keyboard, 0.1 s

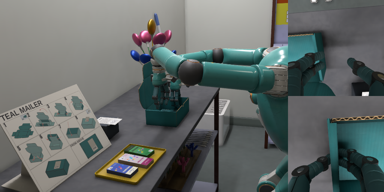R 146 559 1724, 1 100 0, -36 1 -93, 5, tips 0 -12 144, 12 10 145, -12 10 145. L 50 458 1449, 0 100 0, -48 0 -87, 45, tips 0 31 146, 12 -30 147, -12 -30 147. Base. Camera 593, -2 28 96, 100 6 0

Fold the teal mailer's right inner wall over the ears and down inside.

R> z5 thumb 0 -2 0 index 0 2 0 middle 0 2 0
